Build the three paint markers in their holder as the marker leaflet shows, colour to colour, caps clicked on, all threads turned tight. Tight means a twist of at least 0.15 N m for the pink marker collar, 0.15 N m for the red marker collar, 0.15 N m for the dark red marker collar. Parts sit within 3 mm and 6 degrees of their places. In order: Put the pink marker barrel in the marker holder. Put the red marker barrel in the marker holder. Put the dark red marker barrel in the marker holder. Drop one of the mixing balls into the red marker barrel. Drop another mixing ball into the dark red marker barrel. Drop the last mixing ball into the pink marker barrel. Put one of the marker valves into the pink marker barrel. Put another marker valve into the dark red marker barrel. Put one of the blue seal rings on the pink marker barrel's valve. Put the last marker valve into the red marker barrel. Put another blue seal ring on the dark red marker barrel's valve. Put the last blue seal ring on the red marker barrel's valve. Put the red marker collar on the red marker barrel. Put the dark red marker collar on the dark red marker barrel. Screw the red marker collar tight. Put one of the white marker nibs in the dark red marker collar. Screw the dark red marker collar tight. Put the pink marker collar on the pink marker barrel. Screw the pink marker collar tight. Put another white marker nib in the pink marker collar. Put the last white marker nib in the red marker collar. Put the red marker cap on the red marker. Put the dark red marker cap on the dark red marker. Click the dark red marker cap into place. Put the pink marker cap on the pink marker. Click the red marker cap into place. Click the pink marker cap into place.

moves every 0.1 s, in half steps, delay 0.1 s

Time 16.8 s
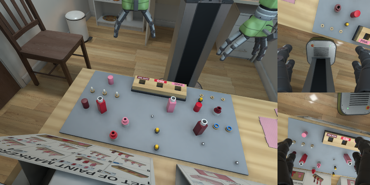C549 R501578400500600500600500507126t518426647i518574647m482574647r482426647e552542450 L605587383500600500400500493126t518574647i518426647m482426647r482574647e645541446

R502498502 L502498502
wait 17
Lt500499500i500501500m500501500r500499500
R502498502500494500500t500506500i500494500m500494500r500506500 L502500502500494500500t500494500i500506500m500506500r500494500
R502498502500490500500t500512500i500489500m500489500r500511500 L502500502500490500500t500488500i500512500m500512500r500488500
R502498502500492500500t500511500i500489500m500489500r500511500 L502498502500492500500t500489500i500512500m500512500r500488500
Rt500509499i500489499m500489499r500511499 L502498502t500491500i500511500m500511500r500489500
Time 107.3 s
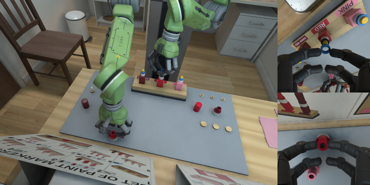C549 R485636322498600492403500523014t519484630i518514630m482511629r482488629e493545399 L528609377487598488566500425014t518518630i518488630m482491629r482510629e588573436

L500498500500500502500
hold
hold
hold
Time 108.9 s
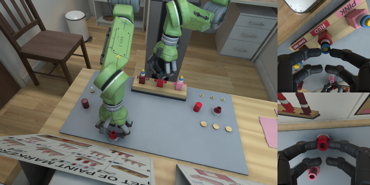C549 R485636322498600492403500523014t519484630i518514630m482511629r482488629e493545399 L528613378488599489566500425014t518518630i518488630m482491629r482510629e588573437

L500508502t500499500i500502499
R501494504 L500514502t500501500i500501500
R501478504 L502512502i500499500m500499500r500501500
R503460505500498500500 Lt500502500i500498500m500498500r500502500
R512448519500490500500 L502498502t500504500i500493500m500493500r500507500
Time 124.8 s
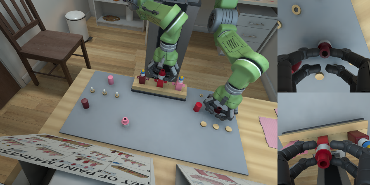C549 R532618380500600500403500524023t519480631i518519630m482519630r482481631e504564452 L589635346500600500572500431015t519517631i518486630m482487630r482512630e594573423

R500500502500374498500t500502500i500499500m500499500r500501500
R500498502500374498500t500506500i500495500m500495500r500505500
R500498502500376500500
R498500502500410500500i500495500m500495500r500505500
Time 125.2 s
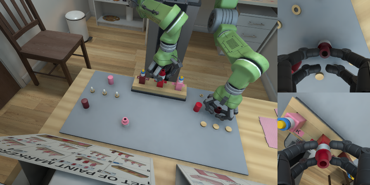C549 R532619380500600501420501440017t519484631i518517630m482517630r482483631e504561452 L589635346500600500572500431015t519517631i518486630m482487630r482512630e594573423

R500500502500458500500t500503500i500495500m500495500r500505500
R500498502
Rt500499499i500499499m500499499r500501499
Rt500500498i500497498m500497498r500504498
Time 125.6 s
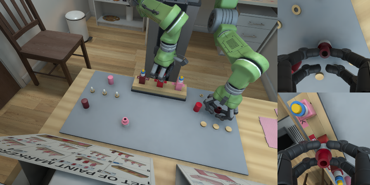C549 R532618380500600501442500419009t519487631i518512631m482512630r482488631e504560452 L589635346500600500572500431015t519517631i518486630m482487630r482512630e594573423

Rt500503497i500494496m500494496r500506496
Ri500493496m500493497r500508496
Rt500505498i500492496m500494497
Ri500493497m500495498r500507497
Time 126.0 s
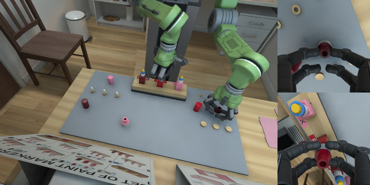C549 R532619380500600501441500419006t519488629i518511629m482509628r482490629e504560452 L589635346500600500572500431015t519517631i518486630m482487630r482512630e594573423

R500500502500510500500
R500500502500554500500i500492497m500495498r500507497
R500498502500598500500t500503499i500493498m500495499r500506498
R500498502498622500500
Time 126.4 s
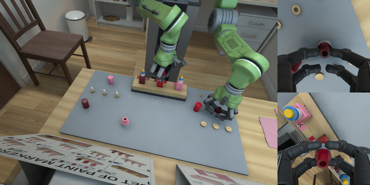C549 R532619380500600501423500436005t519489629i518510630m482508629r482491630e504560452 L589635346500600500572500431015t519517631i518486630m482487630r482512630e594573423

R500498502500626500500t500504499
R500500502500626500500t500503499i500495498m500497499r500505498
R500500502500626500500i500496498m500498499r500504498
R500500502500626502500t499501499i500497498m500499499r500503498
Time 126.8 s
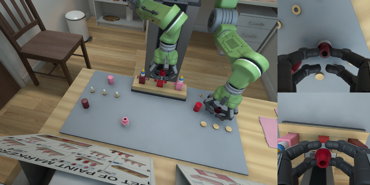C549 R532619380501600500402500518005t519489630i518510631m482508630r482491630e504563452 L589635346500600500572500431015t519517631i518486630m482487630r482512630e594573423

R500500502500628502500i500497499m500499500r500502499
R500500500500626500500t500501500i500498499
R500500500500626500500m500499500r500501500
R498500500500626500500t500501500
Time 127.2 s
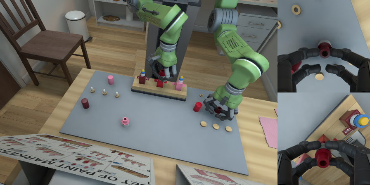C549 R532619380500600500453500588006t519488630i518510631m482509630r482491630e504566452 L589635346500600500572500431015t519517631i518486630m482487630r482512630e594573423

R500500502500626500500i500498499m500499500
R500500502500626500500m500500499
R500500502502626500500m500501500
R498500502502626500500
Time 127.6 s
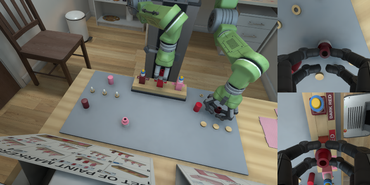C549 R532619380500600500539500592006t519488631i518511631m482510630r482490631e504569451 L589635346500600500572500431015t519517631i518486630m482487630r482512630e594573423

R498500502500626500500m500499500
R500500502500626500500i500499499m500499500
R500500502500626500500
R500500502500626500500
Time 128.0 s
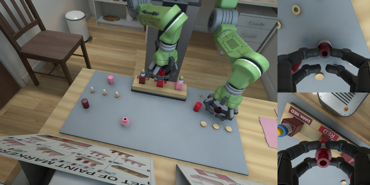C549 R532619380500600500596499528007t519488631i518511631m482510630r482491630e504571451 L589635346500600500572500431015t519517631i518486630m482487630r482512630e594573423

R500500502500626502500
R500500502500626500500
R500500502500626500500
R500500502500626500500
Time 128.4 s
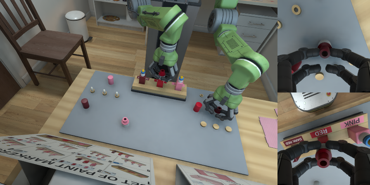C549 R532619380500600500582500443007t519488631i518511630m482510630r482491630e504573450 L589635346500600500572500431015t519517631i518486630m482487630r482512630e594573423

R500500502500626500500i500499500r500501500
R498500502500626500500t500501500m500499500r500501500
R498500502500604500500t500499500i500501500m500501500r500499500
R500500502500520500500t500498500i500502500m500502500r500498500
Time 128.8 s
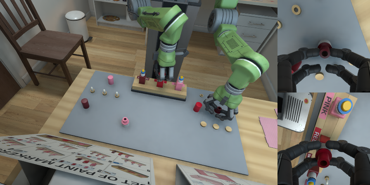C549 R532619380500600500508500400007t519488631i518511631m482510630r482491631e505575450 L589635346500600500572500431015t519517631i518486630m482487630r482512630e594573423

R500500502500432500500t500497500i500503500m500503500r500497500
R500500502500386500500t500497500i500503500m500503500r500497500
R500498502500376500500t500494500i500506500m500507500r500492500
R500498502500376498500
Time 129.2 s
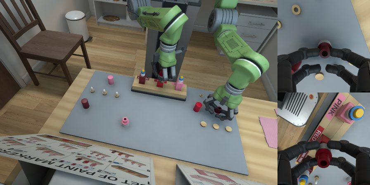C549 R532619380500600500550500414013t519485631i518514631m482513630r482487631e505574450 L589635346500600500572500431015t519517631i518486630m482487630r482512630e594573423

R500498502500376498500
R500500502500376500500t500499500
R500500502498376500500
R500500502500376500500
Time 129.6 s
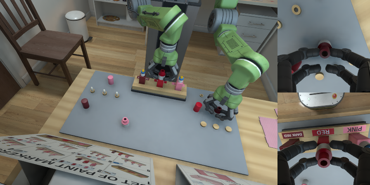C549 R532619380500600501599500484022t519481631i518519631m482518630r482481631e504573450 L589635346500600500572500431015t519517631i518486630m482487630r482512630e594573423

R500498502500378500500
R500498502500378500500
R500500502500376498500
R500500502500376500500
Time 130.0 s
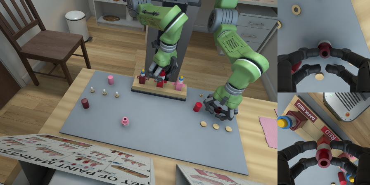C549 R532619380500600500576500565022t519481631i518519631m482519630r482481631e504571451 L589635346500600500572500431015t519517631i518486630m482487630r482512630e594573423

R500498502498378500500
R500498502498378500500
R500498502500376500500
R500500502500376500500
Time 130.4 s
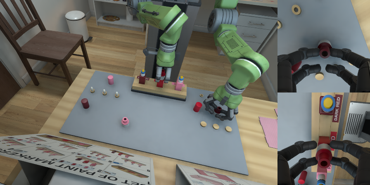C549 R532619380500600500499500600022t519481631i518519631m482519630r482481631e504569451 L589635346500600500572500431015t519517631i518486630m482487630r482512630e594573423

R500498502500376498500
R498498502500376498500e500480502 Le500502498
R498498502500376500500
R500500502498376500500
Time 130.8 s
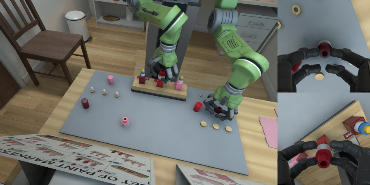C549 R532619380500600501422500563022t519481631i518519631m482519630r482481631e504566451 L589636346500600500572500431015t519517631i518486630m482487630r482512630e594573423

R502500502498376498500
R500500502500378498500
R498498502500378500500t500505500i500496500m500497501r500504500
R500498502500378500500t500506500i500495500m500495501r500505500
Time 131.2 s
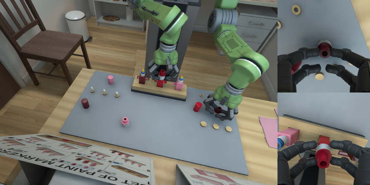C549 R532619380500600501402500481022t519481631i518519631m482519630r482481631e504563452 L589635346500600500572500431015t519517631i518486630m482487630r482512630e594573423

R500498502498386500500t500506500i500495500m500495500r500505500
R500500502498428500500t500504500i500495500m500494500r500505500
Ri500496500r500504500
Rt500499499i500497499m500497499r500503499
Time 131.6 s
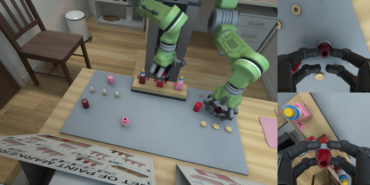C549 R532619380500600500433500426010t519488631i518513631m482513631r482487631e504561452 L589635346500600500572500431015t519517631i518486630m482487630r482512630e594573423

Rt500502498i500494497m500494497r500506497
R500498502500512500500i500496498m500496498r500504498
R500498502500552500500i500496498m500496498r500504498
R500498502500594500500t500502499i500496498m500496498r500505498
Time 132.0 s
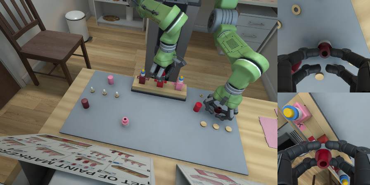C549 R532619381500600500428500431006t519488630i518511630m482510630r482489630e504561452 L589635346500600500572500431015t519517631i518486630m482487630r482512630e594573423

R500498500500616500500i500495497r500505497
R500498502500620500500t500503498m500495497r500506497
R500498502500620500500
R500500502500620500500r500505497
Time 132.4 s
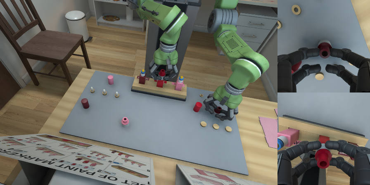C549 R532619381500600500400500504006t519489630i518510630m482509630r482489630e504563452 L589635346500600500572500431015t519517631i518486630m482487630r482512630e594573423

R500500500500620500500t500502499m500496498
R500498502500620500500i500496498r500504498
R500498502500620502500m500497498
R500500502500622502500t500501499
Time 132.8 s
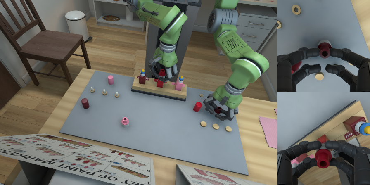C549 R532619381501600500437500578005t519489630i518510630m482509630r482489630e504566452 L589635346500600500572500431015t519517631i518486630m482487630r482512630e594573423

R500500502500620500500
R500500502500622500500i500497498m500497499
R498500502500620500500
R498500502500620500500t500503499i500495498m500496498r500505498
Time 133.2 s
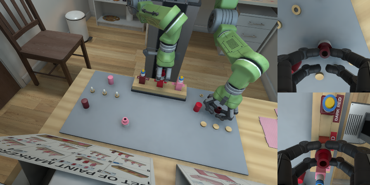C549 R532619381500600500517500598006t519489629i518510630m482510629r482489630e504568451 L589635346500600500572500431015t519517631i518486630m482487630r482512630e594573423

R498498502502620500500
R500498502502610500500m500495498
R498500502500570500500t500502499i500496498r500504498
R498500502500528502500i500498499m500497499r500503499
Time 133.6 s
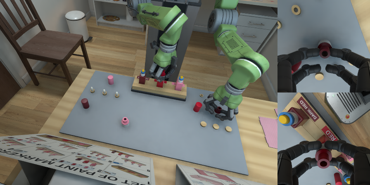C549 R532619380500600501582499558003t519490629i518509630m482510630r482491630e504570451 L590636346500600500572500431015t519517631i518486630m482487630r482512630e594573423

Rt500501500m500498499r500502499
Rm500498500
Ri500498499r500501500
R498498502500512498500t499500500m500499500
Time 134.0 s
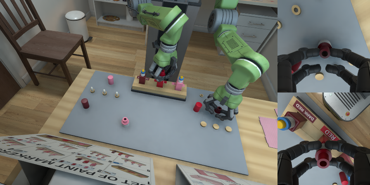C549 R532619380500600501584500554004t519489630i518510631m482509630r482491630e504571451 L590636346500600500572500431015t519517631i518486630m482487630r482512630e594573423

R498498502500554500500i500499499
R498498502500586500500
R500498502498568500500r500499500
hold
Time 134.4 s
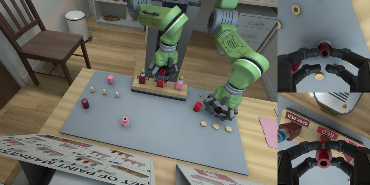C549 R532619380500600501598500519005t518489630i518510631m482510630r482492630e504571450 L590636346500600500572500431015t519517631i518486630m482487630r482512630e594573423

hold
R498498502500504500500
hold
Rm500499500
